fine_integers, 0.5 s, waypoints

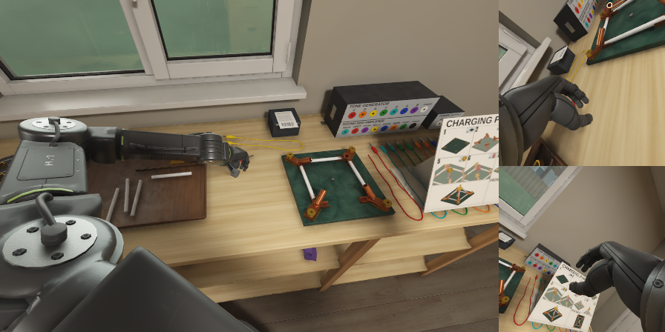R 511 -288 371, 58 27 -76, 69 32 64, 28, tips 13 19 105, 20 59 105, 5 60 105, -8 34 55, -18 33 50. L 506 323 75, 4 3 -100, -99 9 -4, 19, tips 12 -24 104, 20 -55 106, 5 -56 106, -8 -34 55, -18 -33 50. Base. Head 32 48. Camera 119 42 630, 57 36 -74, 53 -85 0
51088,-28834,37146,14271,22318,8179,2815,1292,1893,10484,1978,5937,10527,509,5999,10532,-824,3401,5545,-1813,3282,4967,50632,32290,7517,-20837,22878,-126,1916,1223,-2364,10397,2012,-5511,10572,536,-5570,10557,-801,-3417,5491,-1789,-3254,4965,0,0,0,5596,8373

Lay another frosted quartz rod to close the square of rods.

51098,-28830,37145,14269,22310,8177,2815,1302,1897,10487,1974,5885,10524,507,6004,10528,-828,3403,5490,-1799,3289,4969,42063,51008,6900,-27349,15331,-30,1890,1230,-2355,10399,2010,-5516,10571,534,-5576,10555,-804,-3418,5480,-1767,-3258,4970,-1,1,0,5590,8373
